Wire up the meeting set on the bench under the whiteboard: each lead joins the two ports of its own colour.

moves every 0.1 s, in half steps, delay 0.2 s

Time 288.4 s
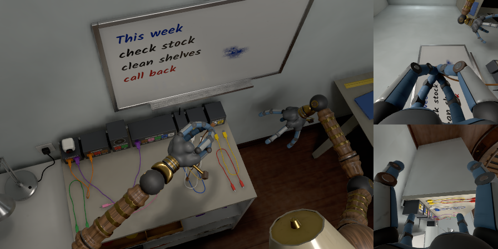C561 R634915472450587493449465422195t500390679i609500679m500609679r391500679e704867378 L534786403567503574551570451003t500516677i507503671m497493671r483496677e420822280

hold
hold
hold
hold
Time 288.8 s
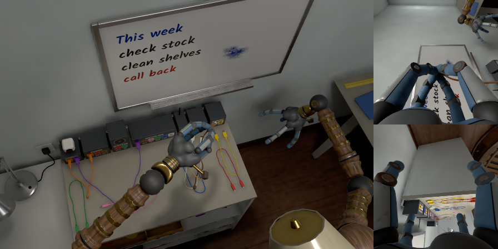C561 R634915472450587493449465422195t500390679i609500679m500609679r391500679e704867378 L534786403567503574551570451003t500516677i507503671m497493671r483496677e420822280

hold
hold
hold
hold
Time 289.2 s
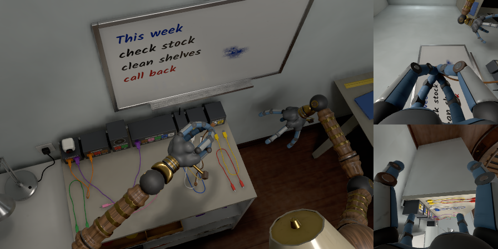C561 R634915472450587493449465422195t500390679i609500679m500609679r391500679e704867378 L534786403567503574551570451003t500516677i507503671m497493671r483496677e420822280

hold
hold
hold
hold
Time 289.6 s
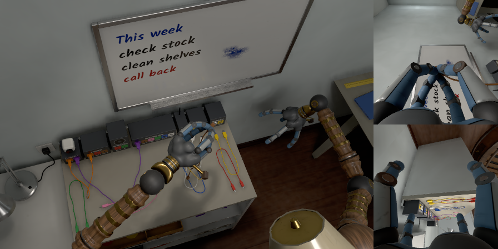C561 R634915472450587493449465422195t500390679i609500679m500609679r391500679e704867378 L534786403567503574551570451003t500516677i507503671m497493671r483496677e420822280

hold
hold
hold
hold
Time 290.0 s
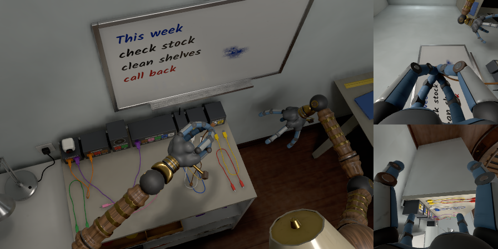C561 R634915472450587493449465422195t500390679i609500679m500609679r391500679e704867378 L534786403567503574551570451003t500516677i507503671m497493671r483496677e420822280

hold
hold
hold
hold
